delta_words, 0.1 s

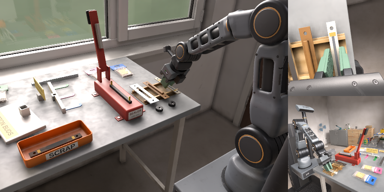R 119 471 875, -28 88 38, 81 0 58, 17. Camera 504, 3 53 85, 100 -5 0

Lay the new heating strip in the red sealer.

R left 10 up 38 near 6 tipaway 0 close 17
